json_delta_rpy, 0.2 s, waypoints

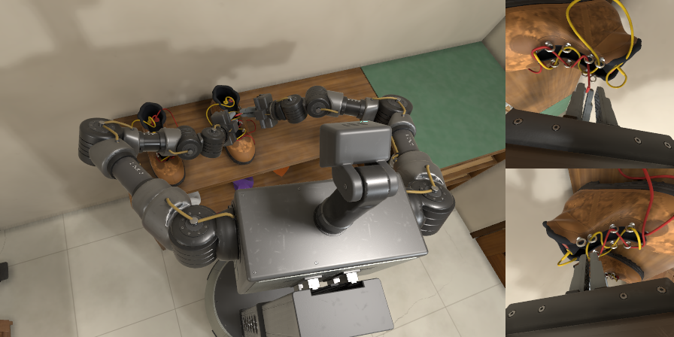R 583 58 183, 41 69 -60, -65 -24 -72, 4. L 556 104 194, 73 -44 -52, 65 24 72, 18. Base. Camera -100 242 1196, 41 -16 -90, -16 -98 10

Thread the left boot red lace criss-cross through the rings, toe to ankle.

{"right": {"position": {"x": -0.3, "y": 0.1, "z": 1.4}, "rotation": {"roll": 0.9, "pitch": 0.2, "yaw": 0.6}, "grip": 0.00}, "left": {"position": {"x": -0.3, "y": -2.3, "z": 0.8}, "rotation": {"roll": 0.0, "pitch": 0.1, "yaw": -0.5}}}
